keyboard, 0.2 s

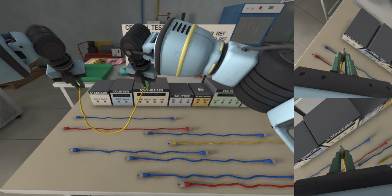R -4 237 409, 12 91 41, 92 5 -38, 13. L -308 238 414, -11 90 41, 93 -5 35, 13. Base. Head 0 37. Camera 444, 0 60 80, 100 0 0

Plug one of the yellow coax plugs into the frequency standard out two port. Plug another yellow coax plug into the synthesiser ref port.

R> a14 f18 w15 i1 q7 j3 x13 L> d14 f18 w15 i1 e7 l3 x13
